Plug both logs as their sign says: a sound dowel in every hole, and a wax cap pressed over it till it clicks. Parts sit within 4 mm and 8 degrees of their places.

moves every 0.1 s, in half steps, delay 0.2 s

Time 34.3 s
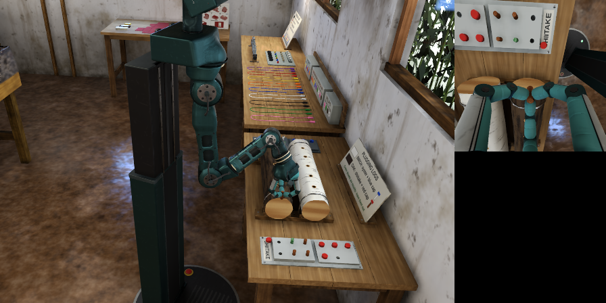C531 R559723547500600499411500545007t500489635i510506636m489506635e489704550

R505500604502462500500
R507500606502464500500
R507500608502464500500
R505502610500466500500
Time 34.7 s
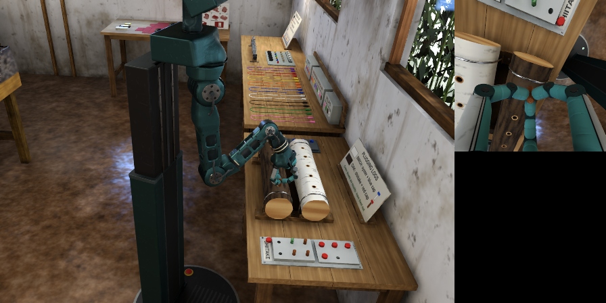C531 R559723569500600499402500518007t500489635i510506636m489506635e492704552

R505500608500468500500
R505500610502470500500
R507500608502472500500
R505500608502474502500
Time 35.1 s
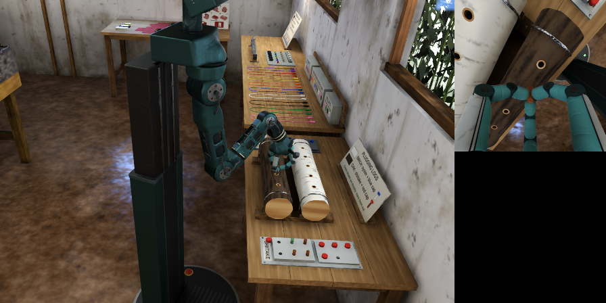C531 R560723592500600499400500493007t500489635i510506636m489506635e498702559

R505500608502476500500
R505500608502478500500
R505502604502480500500
R506504594502482500500
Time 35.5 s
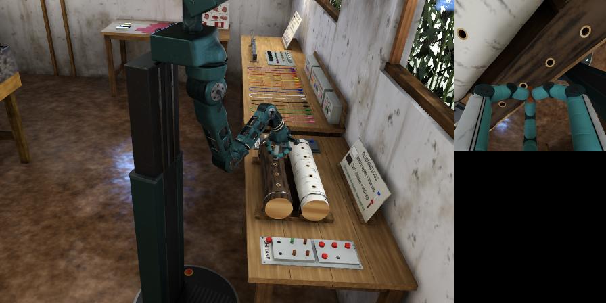C531 R561724616500600499404499473007t500489635i510506636m489506635e505699570

R504512570502488500500
R503516542502492500500
R502512518
hold
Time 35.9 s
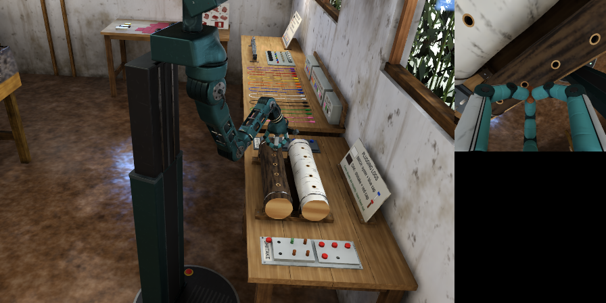C531 R562725636499600499408499461007t500489635i510506636m489506635e509694581

hold
hold
hold
hold
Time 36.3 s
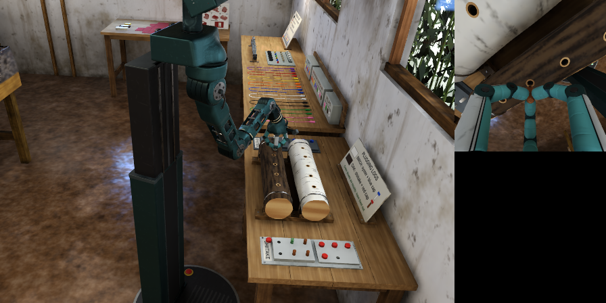C531 R562726638500600500408499460007t500489635i510506636m489506635e509693582

hold
R500502500
R498506500
R498510500
R500512500
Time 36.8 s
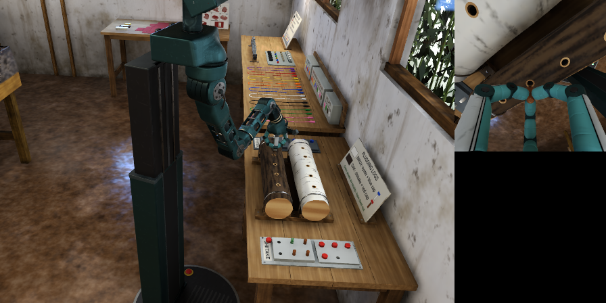C531 R562727638500600500408499460007t500489635i510506636m489506635e509693582

R500512500
R500512500
R500512500
R500512500
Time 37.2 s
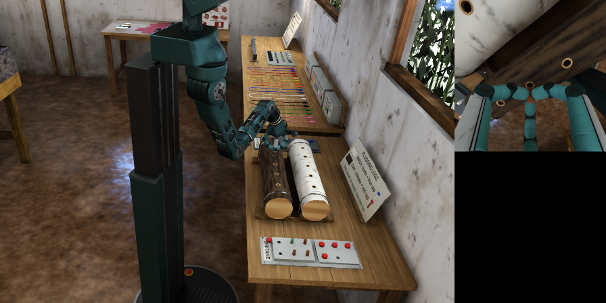C531 R562729638499600500408499460007t500489635i510506636m489506635e509694582

R500510500
R500510500
R500512500
R500512500
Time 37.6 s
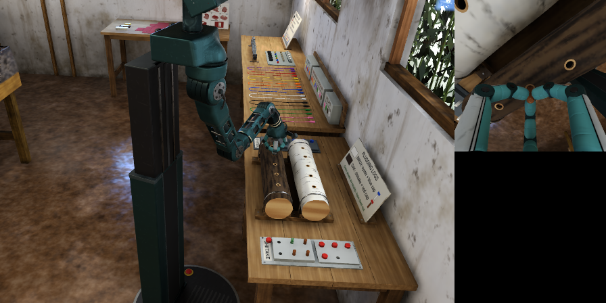C531 R562732638500600500408499460007t500489635i510506636m489506635e508694581

R500512500
R500512498
hold
R500502500
